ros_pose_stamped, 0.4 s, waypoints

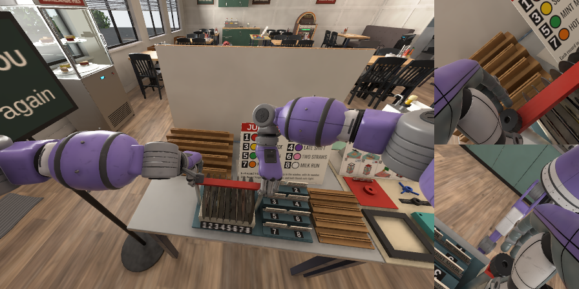R 426 -124 217, -1 1 -100, -99 -11 1, 38, tips 15 21 124, 21 74 126, 4 73 125, -13 74 122. L 428 115 217, 0 -1 -100, -99 14 0, 38, tips 15 -20 125, 21 -74 126, 4 -74 125, -12 -74 122. Base. Head 6 42. Camera 144 9 637, 73 8 -67, 11 -99 0
right_pose: {position: {x: 0.4263, y: -0.1241, z: 0.2165}, orientation: {x: -0.746, y: 0.666, z: 0.005, w: 0.001}}
right_gripper: {position: 0.0378}
right_thumb: {thumb_x: 0.0152, thumb_y: 0.0207, thumb_z: 0.1243}
right_index: {index_x: 0.0211, index_y: 0.0739, index_z: 0.1258}
right_middle: {middle_x: 0.0036, middle_y: 0.0732, middle_z: 0.1249}
right_ring: {ring_x: -0.0126, ring_y: 0.0740, ring_z: 0.1218}
left_pose: {position: {x: 0.4283, y: 0.1145, z: 0.2167}, orientation: {x: 0.656, y: -0.755, z: 0.001, w: 0.003}}
left_gripper: {position: 0.0381}
left_thumb: {thumb_x: 0.0149, thumb_y: -0.0205, thumb_z: 0.1247}
left_index: {index_x: 0.0211, index_y: -0.0735, index_z: 0.1257}
left_middle: {middle_x: 0.0041, middle_y: -0.0736, middle_z: 0.1251}
left_ring: {ring_x: -0.0123, ring_y: -0.0740, ring_z: 0.1216}
base: {forward: 0.0000, left: 0.0000, turn_left: 0.000}
head: {pan: 0.107, tilt: 0.739}

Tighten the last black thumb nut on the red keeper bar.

right_pose: {position: {x: 0.4263, y: -0.1244, z: 0.2170}, orientation: {x: -0.775, y: 0.632, z: 0.002, w: -0.001}}
right_gripper: {position: 0.0358}
right_thumb: {thumb_x: 0.0152, thumb_y: 0.0227, thumb_z: 0.1243}
right_index: {index_x: 0.0211, index_y: 0.0713, index_z: 0.1253}
right_middle: {middle_x: 0.0036, middle_y: 0.0718, middle_z: 0.1249}
right_ring: {ring_x: -0.0126, ring_y: 0.0720, ring_z: 0.1218}
left_pose: {position: {x: 0.4287, y: 0.1147, z: 0.2164}, orientation: {x: 0.690, y: -0.723, z: 0.000, w: 0.000}}
left_gripper: {position: 0.0362}
left_thumb: {thumb_x: 0.0149, thumb_y: -0.0225, thumb_z: 0.1247}
left_index: {index_x: 0.0211, index_y: -0.0715, index_z: 0.1257}
left_middle: {middle_x: 0.0041, middle_y: -0.0721, middle_z: 0.1251}
left_ring: {ring_x: -0.0123, ring_y: -0.0725, ring_z: 0.1216}
base: {forward: 0.0001, left: -0.0001, turn_left: 0.000}
head: {pan: 0.106, tilt: 0.738}
